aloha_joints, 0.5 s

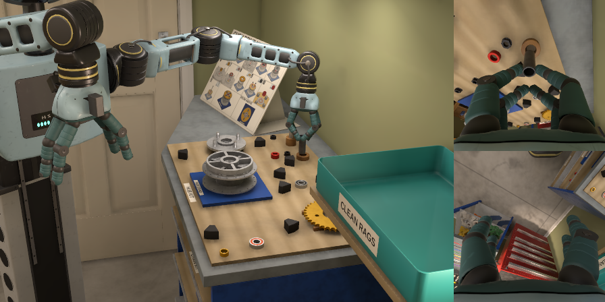R joints 132 17 -125 49 -48 102 114, 561 -191 372, 0 0 -100, 0 100 0, 112, tips 19 -66 131, 19 66 131, -19 66 131, -19 -66 131. L joints 73 96 -83 63 -72 83 -6, 328 665 92, 10 -18 -98, 87 49 0, 16, tips 19 16 131, 19 -17 131, -19 -7 128, -19 8 128. Torso joints 718. Base. Camera 1347 -639 785, -65 64 -41, 70 72 0
[1.275, 1.684, -1.454, 1.102, -1.254, 1.444, -0.109, 0.14, 0.019, 0.016, 0.131, 0.019, -0.017, 0.131, -0.019, -0.007, 0.128, -0.019, 0.008, 0.128, 2.298, 0.298, -2.189, 0.864, -0.830, 1.777, 1.993, 1.00, 0.019, -0.066, 0.131, 0.019, 0.066, 0.131, -0.019, 0.066, 0.131, -0.019, -0.066, 0.131, 0.718, 0.000, 0.000, 0.000]

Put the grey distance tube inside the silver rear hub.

[1.345, 1.941, -1.375, 1.759, -1.298, 1.473, 0.317, 0.00, 0.019, 0.002, 0.126, 0.019, 0.005, 0.122, -0.019, 0.004, 0.123, -0.019, -0.004, 0.123, 2.297, 0.297, -2.189, 0.862, -0.830, 1.777, 1.993, 1.00, 0.019, -0.066, 0.131, 0.019, 0.066, 0.131, -0.019, 0.066, 0.131, -0.019, -0.066, 0.131, 0.718, 0.000, 0.000, 0.000]
